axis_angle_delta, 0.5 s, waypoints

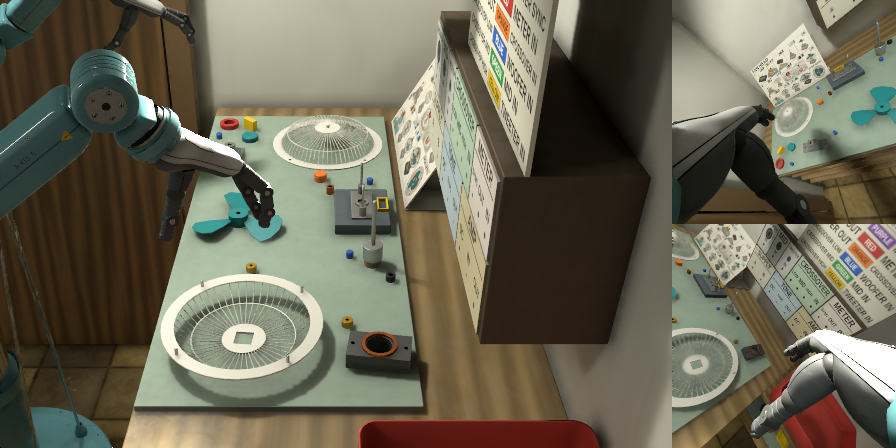R 399 -508 1149, 0 0 -100, 100 0 0, 96, tips 15 -12 123, 21 106 124, 4 106 125. L 453 240 1100, 0 0 -100, -100 0 0, 96, tips 16 36 106, 21 -130 107, 4 -131 108. Base. Camera 237 -1309 1671, 31 78 -54, 93 -37 1

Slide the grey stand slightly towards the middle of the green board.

right position: 0.1 0.0 0.0; rotation: 0.24 0.96 -0.16 0.1
left position: 0.0 0.0 0.0; rotation: -0.11 0.99 0.06 0.1; thumb: 0.0 0.0 0.0; index: 0.0 0.0 0.0; middle: 0.0 0.0 0.0
base: 11.8 2.3 -5.4
